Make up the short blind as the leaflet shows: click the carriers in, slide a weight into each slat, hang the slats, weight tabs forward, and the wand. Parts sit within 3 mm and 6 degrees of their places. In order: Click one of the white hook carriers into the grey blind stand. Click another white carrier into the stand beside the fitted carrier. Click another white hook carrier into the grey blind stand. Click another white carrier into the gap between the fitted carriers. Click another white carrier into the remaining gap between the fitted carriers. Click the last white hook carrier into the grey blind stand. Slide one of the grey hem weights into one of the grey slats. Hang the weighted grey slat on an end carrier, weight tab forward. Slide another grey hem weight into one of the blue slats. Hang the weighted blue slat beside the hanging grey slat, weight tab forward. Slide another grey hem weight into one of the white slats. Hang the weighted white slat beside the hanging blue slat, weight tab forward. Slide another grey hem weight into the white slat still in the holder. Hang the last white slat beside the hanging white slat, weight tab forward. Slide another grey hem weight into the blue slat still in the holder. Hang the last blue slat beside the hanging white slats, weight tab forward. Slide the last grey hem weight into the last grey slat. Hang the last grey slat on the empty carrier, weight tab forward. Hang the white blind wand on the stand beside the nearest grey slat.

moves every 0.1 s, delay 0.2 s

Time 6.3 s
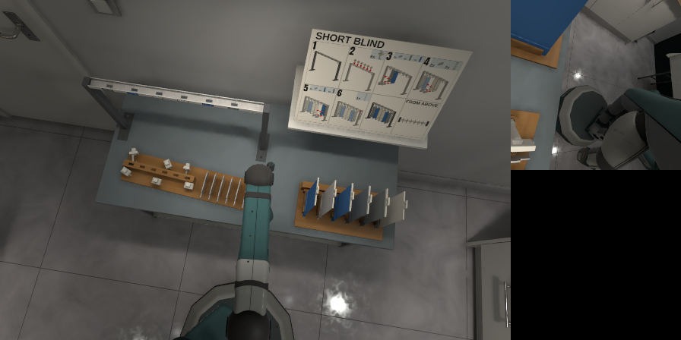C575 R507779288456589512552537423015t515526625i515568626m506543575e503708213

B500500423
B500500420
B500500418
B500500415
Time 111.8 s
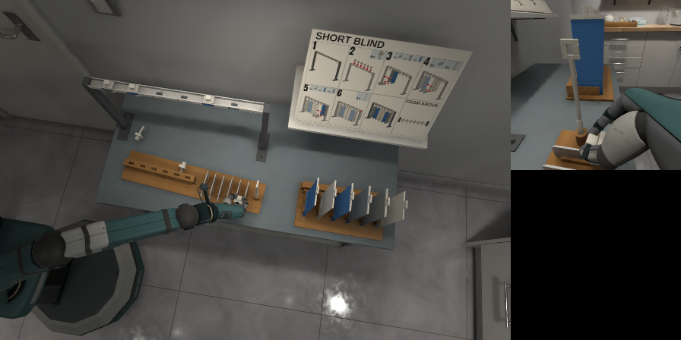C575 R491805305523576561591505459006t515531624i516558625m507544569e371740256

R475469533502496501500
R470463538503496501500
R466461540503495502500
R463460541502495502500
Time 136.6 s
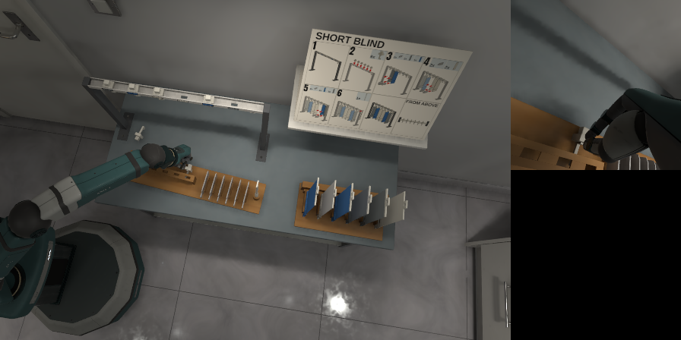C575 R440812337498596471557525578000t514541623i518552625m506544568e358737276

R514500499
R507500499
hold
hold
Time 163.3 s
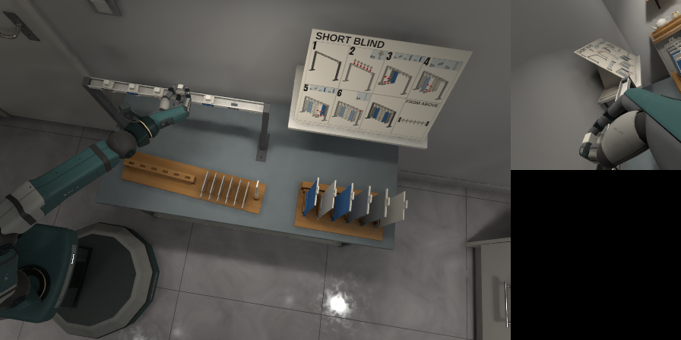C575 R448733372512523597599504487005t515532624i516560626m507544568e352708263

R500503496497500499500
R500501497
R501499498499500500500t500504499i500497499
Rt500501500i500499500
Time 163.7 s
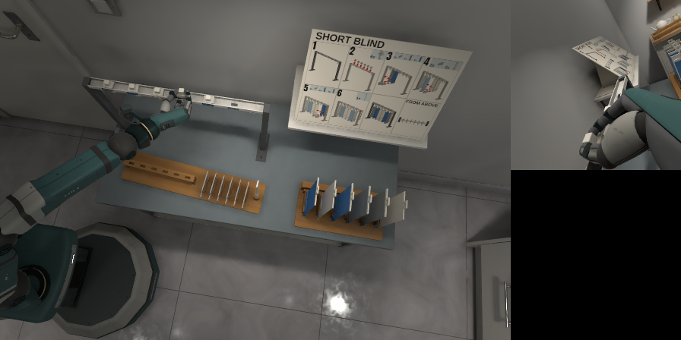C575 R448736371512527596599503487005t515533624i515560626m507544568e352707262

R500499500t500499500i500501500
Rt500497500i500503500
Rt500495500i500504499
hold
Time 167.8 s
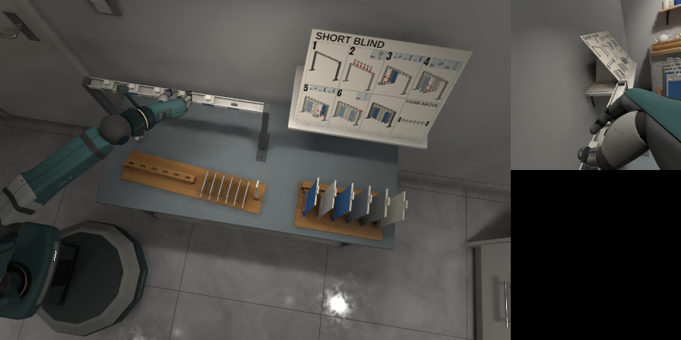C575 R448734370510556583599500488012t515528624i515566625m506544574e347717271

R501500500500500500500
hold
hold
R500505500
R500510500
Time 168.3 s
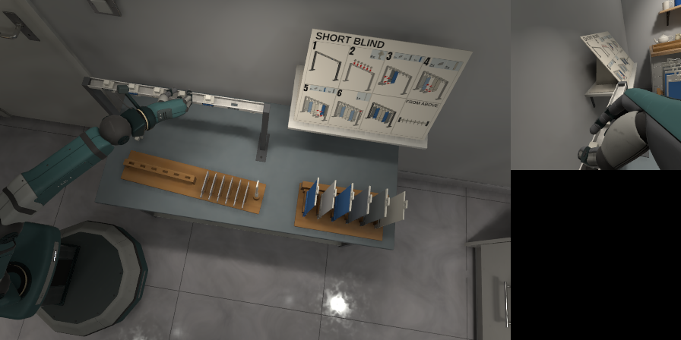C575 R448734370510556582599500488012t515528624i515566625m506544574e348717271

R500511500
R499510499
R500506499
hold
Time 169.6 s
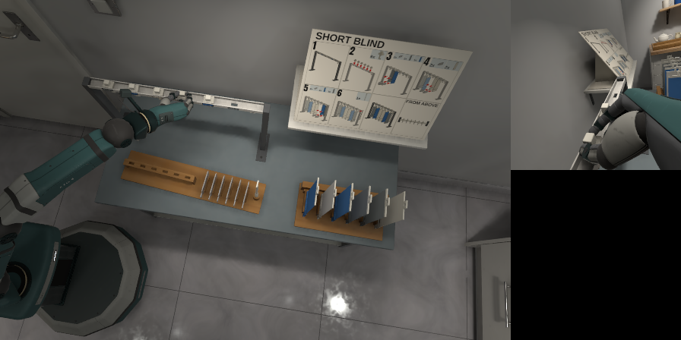C575 R448739370510556582599500488006t515533624i515563626m506544574e347717270

Rt500505499i501491498m500500497
Rm500500497
Rm500500497
Rm500500497
Rm500500497
R500499500m500500497
R500494500
R500488500m500500497
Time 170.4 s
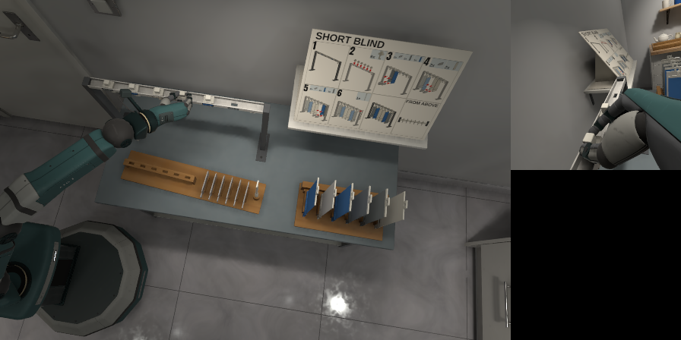C575 R448739370510556582599500488006t515532624i515562626m507544568e347717270

R499486499502501500500t501506498i501493498m500500497
R499487498504502501500
R500494498t501503499
hold
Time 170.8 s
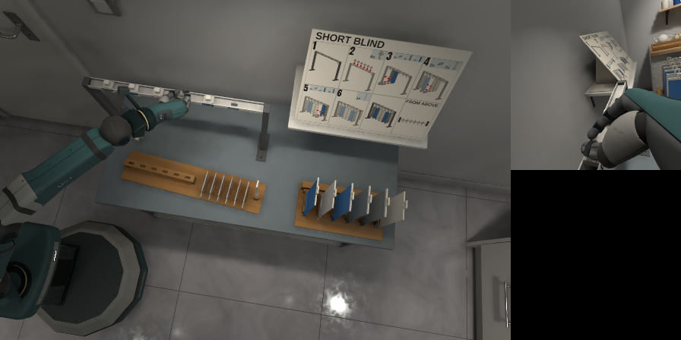C575 R448734370511553584599501487000t515538623i517554624m507544565e347717270

R500500500t500499502i500501502m499499510
hold
Rt500501501i500500501
Rt500504500i500496500m500501502
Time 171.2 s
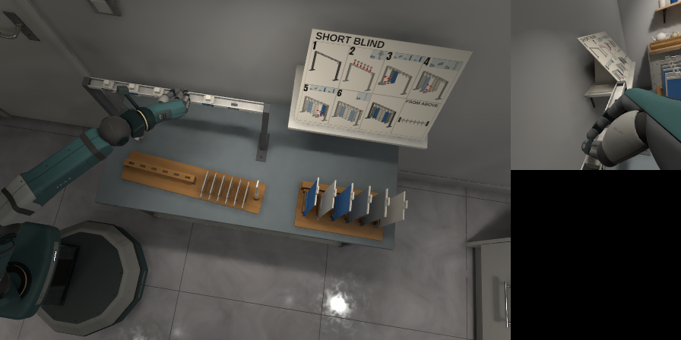C575 R448733370511553584599501487000t515537624i516555625m506543572e347717270

R500501500t500504500i500496500
R501505500t499504500
R501508500t500501500
Rt500506498i501492498m500500499
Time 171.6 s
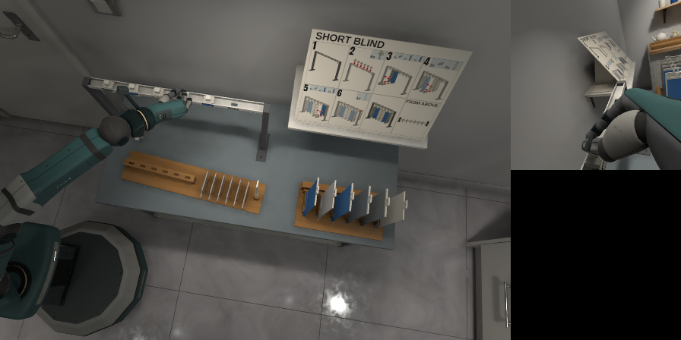C575 R448734370511553584599501487000t515540624i516553626m506544574e347717270

Ri501493498m500500497
R500500500t500511496i502488496
R500503500t500508497i501491497m500500497
R500507500m500500497
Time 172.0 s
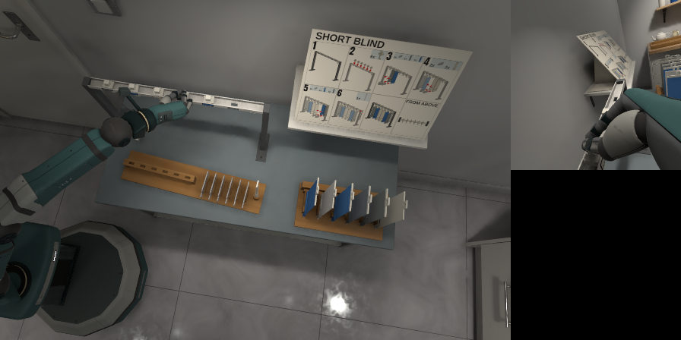C575 R448735370511553584599501487000t516540624i516552626m506544572e347717270

R500510500t500509497i501491497m500500497
R501513500t500511496i502489496m500500497
R502515501t499512496i502488496m500500497
R501518501t499514495i502486494m500500497
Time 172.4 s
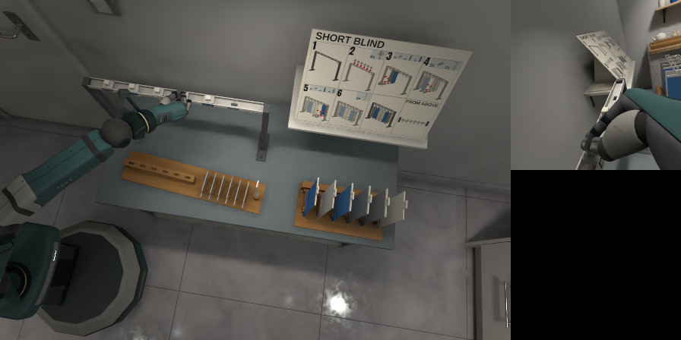C575 R448736370511552585599500486000t517540624i517551626m506544568e347716270

R501519502t499515494i503484493m500500497
Rt499516494i503483493m500500497
R501511502m500501498
R501501502m500501498
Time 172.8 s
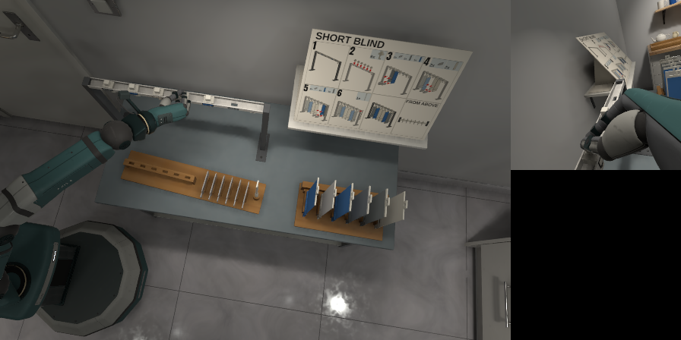C575 R448737370512551585599499486000t518540624i516552626m506544565e347716270

R501491503
R501485502
R500486500
R500494500
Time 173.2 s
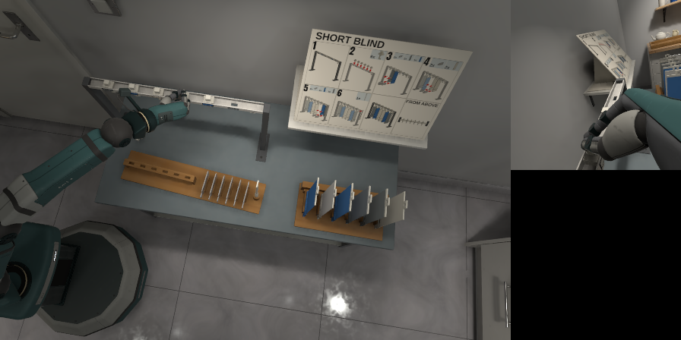C575 R448735370511553584599501487000t516541624i519550625m506545563e347717270

hold
hold
R489499504500498501500
R476498510499497502500
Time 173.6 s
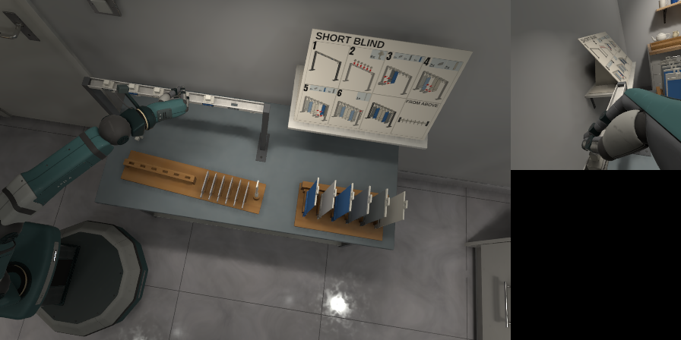C575 R448732370511553584599501487000t516541624i519550625m506545562e348717271

R460496516497494503500t500513495i499488495m500501499
R449496519496493504500t499504499i498497499m500501498
R440495519496492505500t499502499i499498499m500500501
R435494516495491505500i501497499m500499504
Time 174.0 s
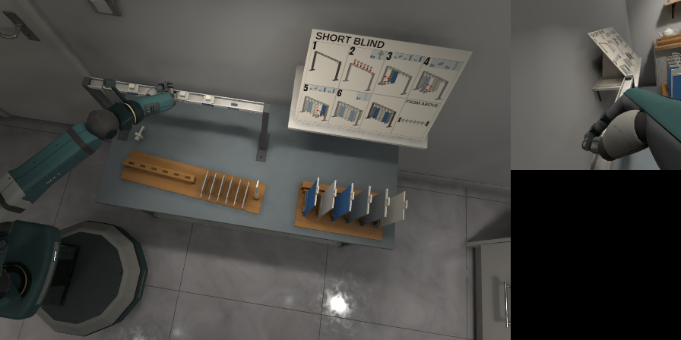C575 R436732375504556583600504493000t515541624i517551625m506545562e343714270

R432494511495491505500t500503498m500499505
R432496505495491505500t500503499i500501500m500499505
R433501497494492505500t500504499i501500500m500499505
R436511489494493504500
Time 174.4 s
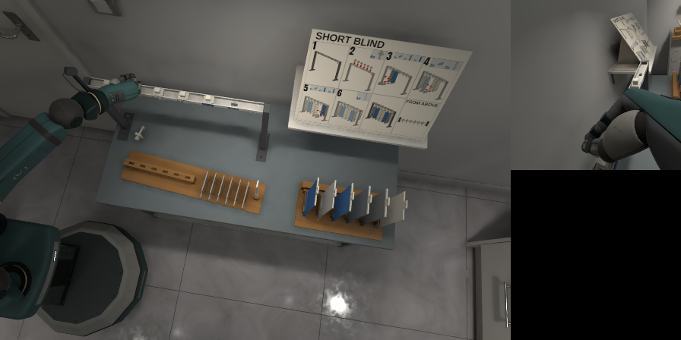C575 R408730380490561579599511504000t515539624i517550625m506545566e331706267

R450531483496494502500
R466550481497496500500i500501500m500500502
R484562486499497498500
R496568490500498496500t500503499
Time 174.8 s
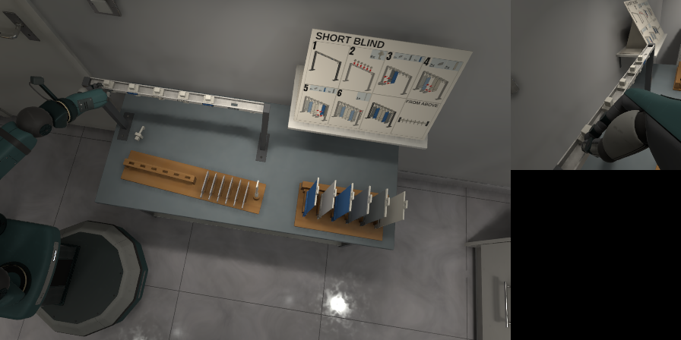C575 R383742373480565573598515513000t515539625i518550625m506544570e318698254

R504570493500499495500m500500501
R507569495501499495500
R509568497501499495500
R511568498501500495500
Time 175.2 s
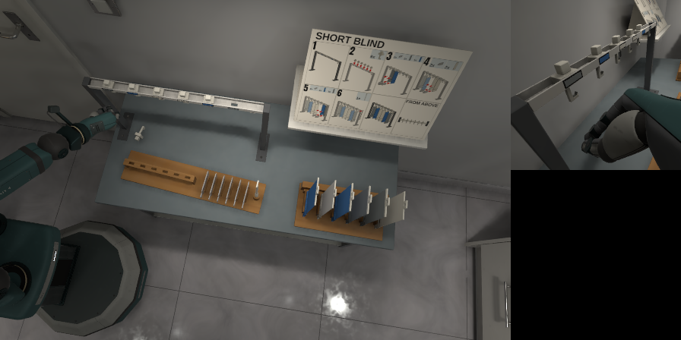C575 R384771369483566573598508516000t515538625i518550625m506544572e320700257

R512566498502500495500
R512562499502500495500
R512553500501500495500
R511544501501500496500
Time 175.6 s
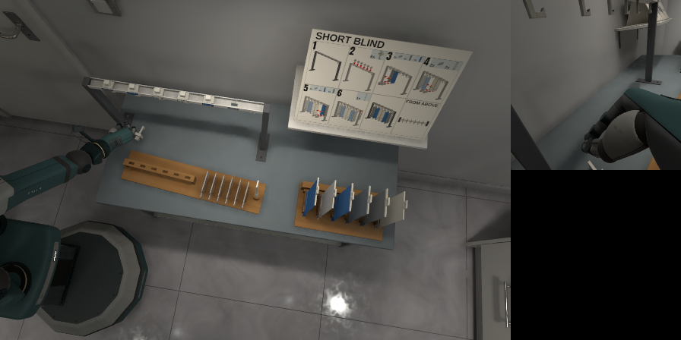C575 R388796369487565575599501516000t515538625i518550625m506544572e327705267

R508532501501500497500
R505521500501500498500
R503510499
hold
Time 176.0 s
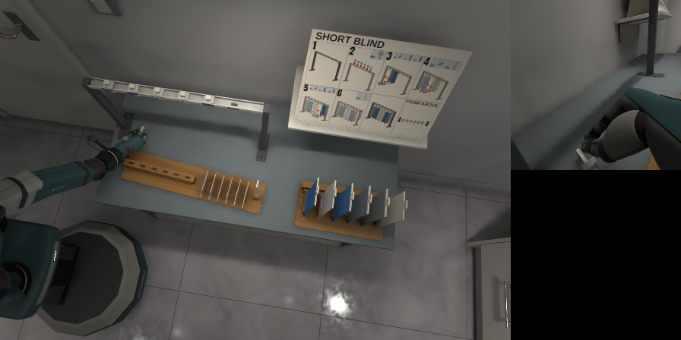C575 R392813370490565575599496517000t515538625i518550625m506544572e336714277

hold
hold
Ri500502500
hold
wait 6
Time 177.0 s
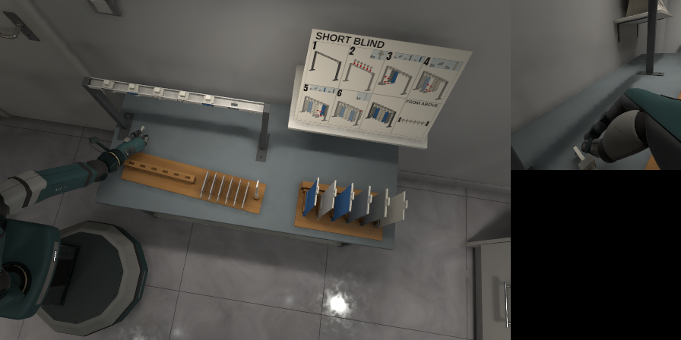C575 R392815370490564576599495516000t515538624i518550625m506544572e337716278

Rt500503498
R500500500
Ri500501500
Rt500504499m500500499
R501505500m500500498
R502511501i500501500m500500497
R502512501
R502510500
R501507499
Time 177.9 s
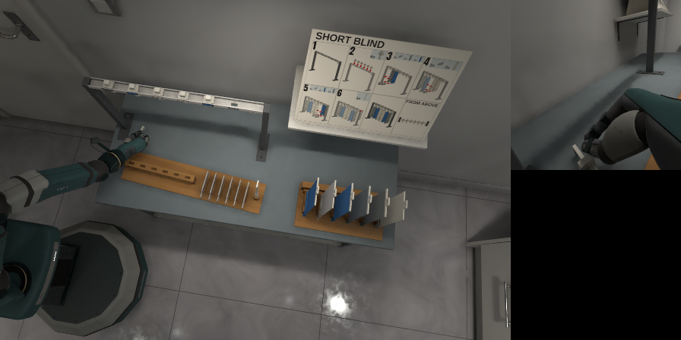C575 R393817370490564576599495516000t515538624i518549625m506544570e338717280

R501506499500500500500
R502505498t499505498i500500499
R505504497500501500500t499510496i502494497m500500499
R508504496t498516493i502489494m500500497
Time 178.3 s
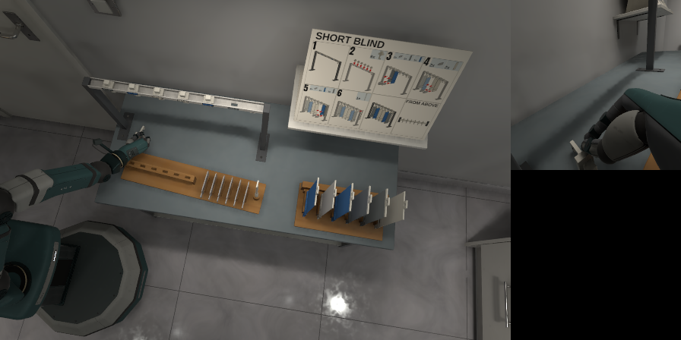C575 R393820370491564576599495516000t517538624i518549625m506544569e339719281

R509504496499501500500t499515494i502490495
R508504496499501500500t498507497i499496497m500500497
R507504496500501500500t497499500i495502500m500500497
R507503496500501500500t498498500i495502500m500501499
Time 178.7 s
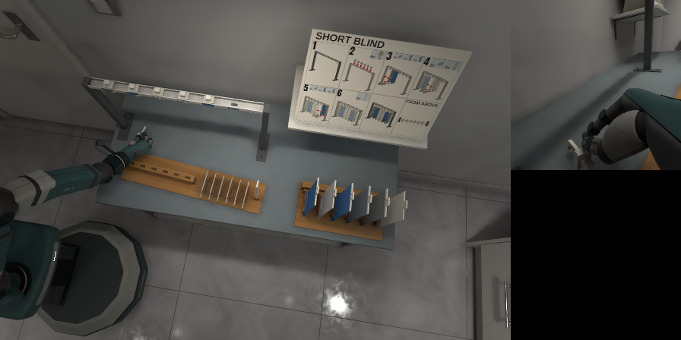C575 R396821369492564576599495515000t517542622i523550625m506544566e341720281

R507502497500501500500t498491501i497506501m500500507
R505494498500501500500t499494501i499504501m500500510
R502484498t500495501i499501501
R500479499
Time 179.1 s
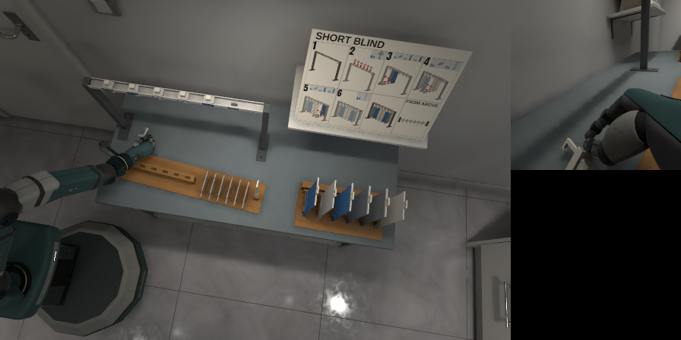C575 R399822368493565576599495513000t514539622i518554625m506544566e342721281

R500481500i500497500
R500489500i500497499
R500495500t501498500i500496498
Rt501505499i501491497m500500498
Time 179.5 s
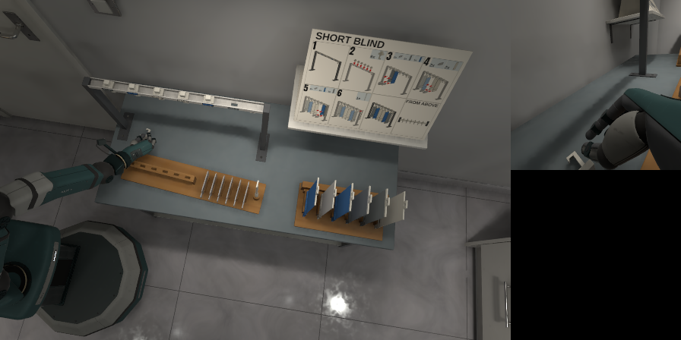C575 R399815367494565576599495513000t514535623i517555627m506544574e340717278

R500500500t502511497i502487495m500500497
Rt502513496i502487495m500500497
Rt500499501i499509502m500500502
R493498498498498498500i497510502
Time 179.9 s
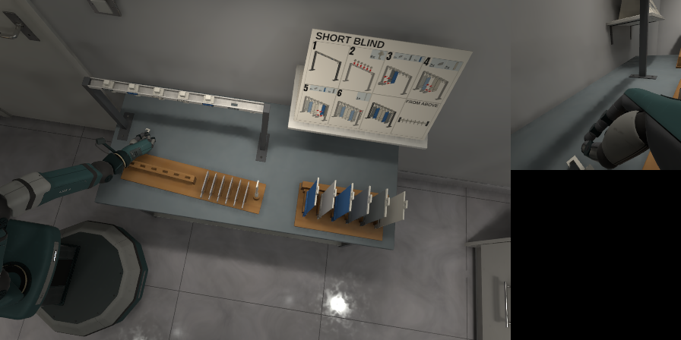C575 R400814367494565576599495513000t515537623i519547624m506544572e339716277

R483495497495494496500t500496501i497511501
R471491495492490492500i498507501m500500501
R461488493490486489500t500496501i498506500
R453486492488483487500t500496501i498504500
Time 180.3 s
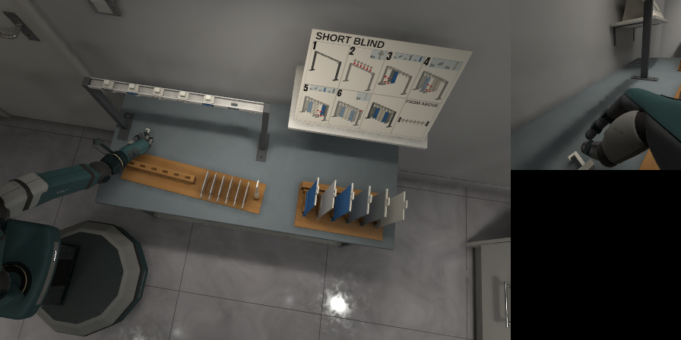C575 R395813366493569572598491518000t515535624i518557626m506544574e336713275

R448486492486481486500t500497500i499503499
R446486492486480485500t500496500i499505500
R445486492487479485500i499503500
R444485493488478485500t500494500i499506500
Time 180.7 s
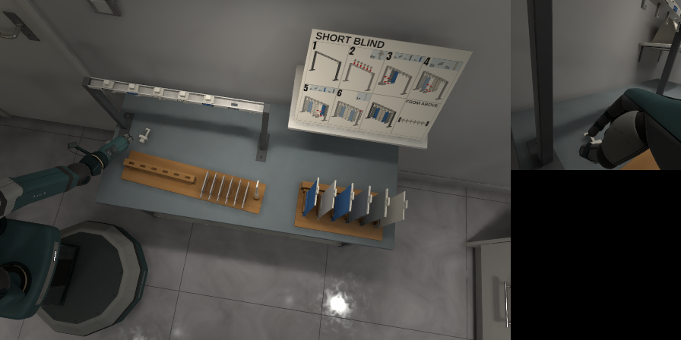C575 R375807361492582557587478545007t515531624i516562625m506544574e324704267

R443485493488477484500
R445487493489477485500
R448488493490478486500t500499500i500502500
R455489494492481487500
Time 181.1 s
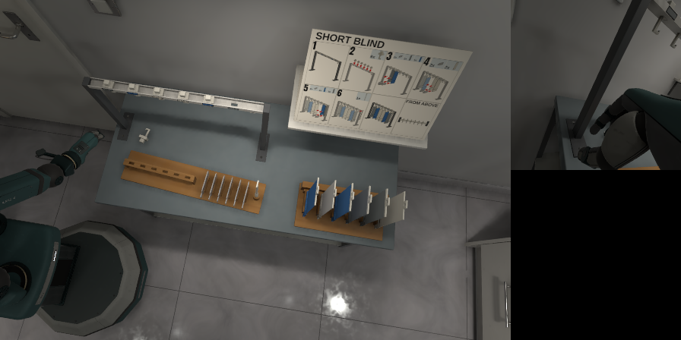C575 R353802356497592540561470573015t515526624i515568625m506544574e314698256

R463491495494484490500
R471493497496487492500
R479496498497491495500
R488497499498495498500
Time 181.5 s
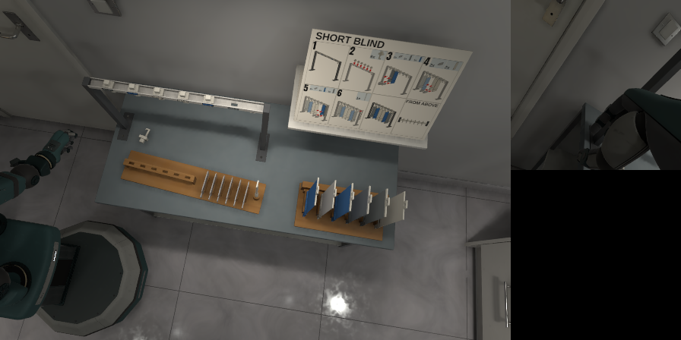C575 R337797353505595530534470589016t515525624i515569625m506544574e308696248

hold
R498500500
hold
hold
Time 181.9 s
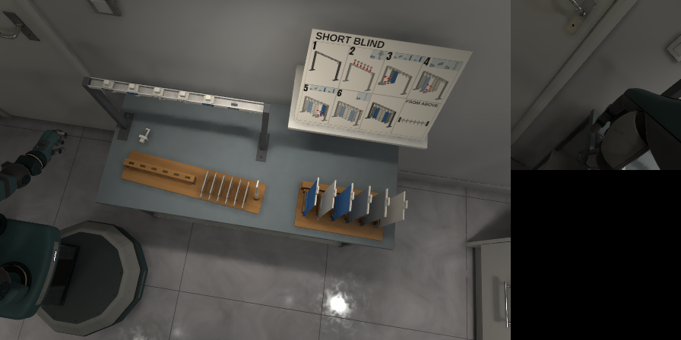C575 R333797352507596528527471592016t515525624i515569625m506544574e307695247

B503500500
B508500500
B515500500
B523500500
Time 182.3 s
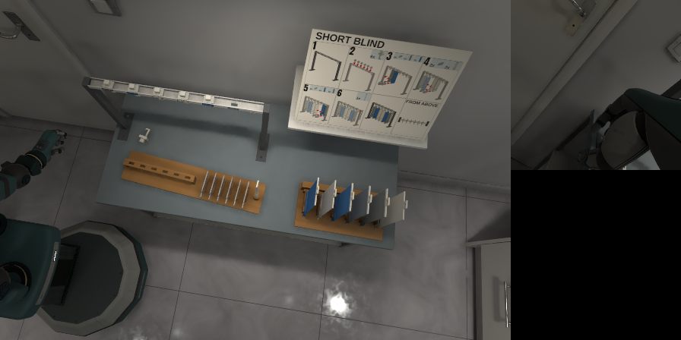C575 R333797352507596528527471592016t515525624i515569625m506544574e309695247

B530500500
R501500500 B536500500
B542500500
B547500500
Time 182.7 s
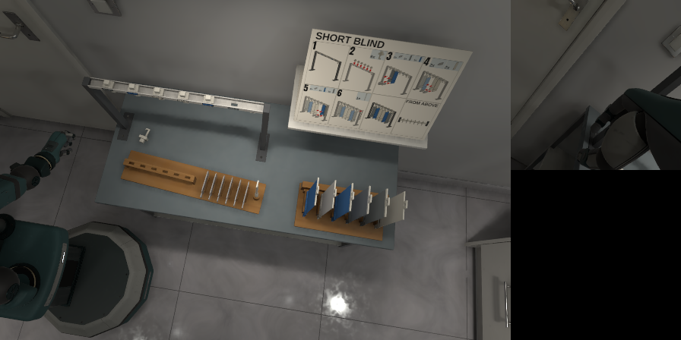C575 R341797351507596528527471592016t515525624i515569625m506544574e317695245

B553500500
B558500500
B562500500
B565500500
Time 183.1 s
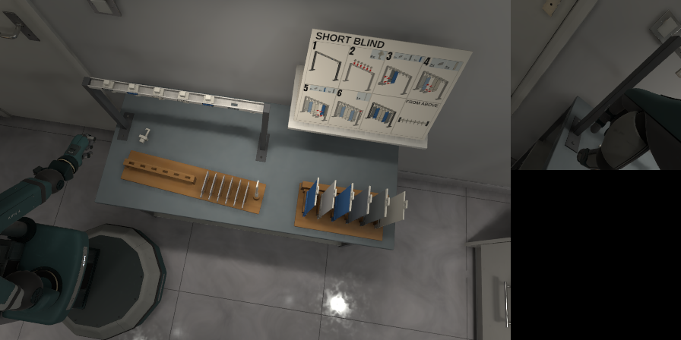C575 R364797347507596528527471592016t515525624i515569625m506544574e343695242

B569500500
B570500500
B572500500
B574500501
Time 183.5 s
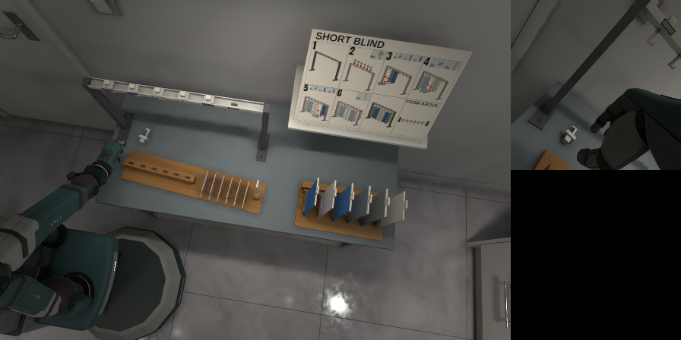C575 R392797343507596528527471592016t515525624i515569625m506544574e371695237

B574500501
B573500500
B571500500
B571500500
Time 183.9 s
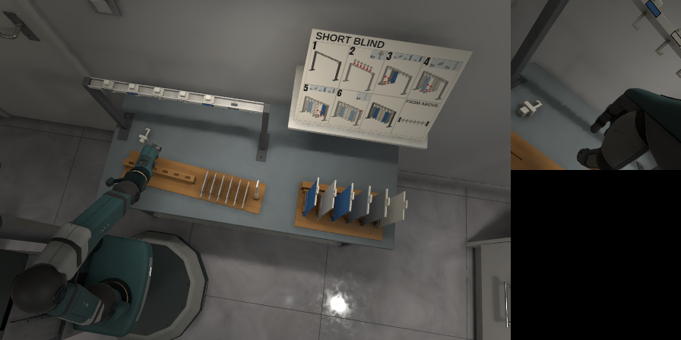C575 R424797339506596529527471592016t515525624i515569625m506544574e403695233

B568500500
B565500500
B561500500
B557500500
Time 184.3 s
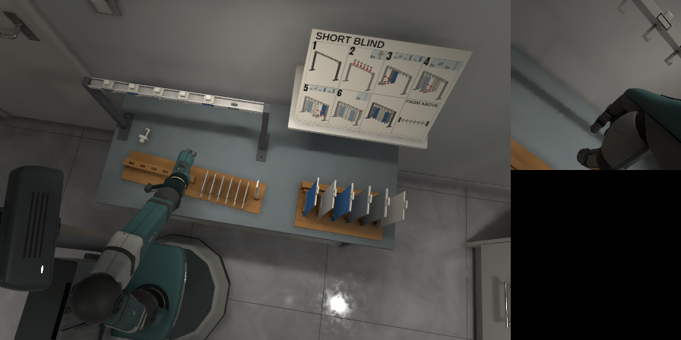C575 R450797335506596529527471592016t515525624i515569625m506544574e425695229

B552500500
B546500500
B540500500
B534500500
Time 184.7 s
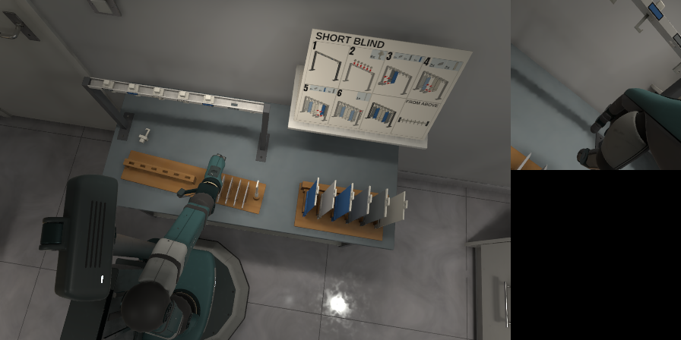C575 R477797331506596529527471592016t515525624i515569625m506544574e454695225

B528500500
B522500500
B515500501
B507500501
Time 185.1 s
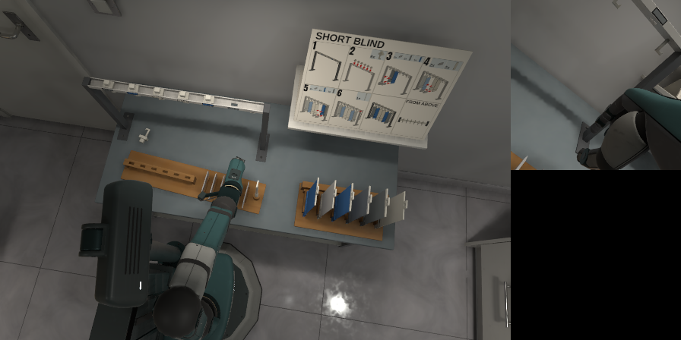C575 R489797329506596529527471592016t515525624i515569625m506544574e465695224

B501500505
B499500515
B500500531
R500500500 B500500546
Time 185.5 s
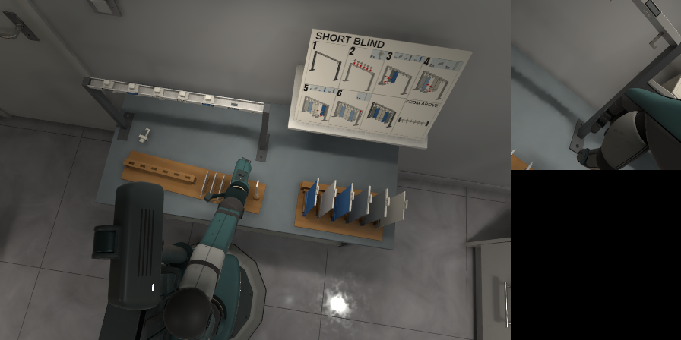C575 R493797328506596529526471592016t515525624i515569625m506544574e469695223

R499500500 B500500558
B500500567
B500500571
R500500500 B500500572
